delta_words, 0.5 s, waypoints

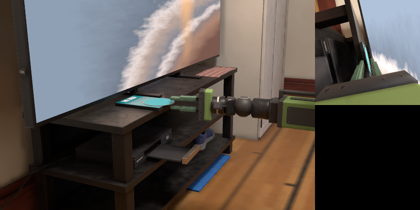R 55 377 1459, -97 -1 24, 1 -100 0, 24. Camera 911, 0 25 97, 100 2 0

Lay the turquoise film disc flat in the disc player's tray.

R left 4 up 1 away 1 tipaway 0 close 24
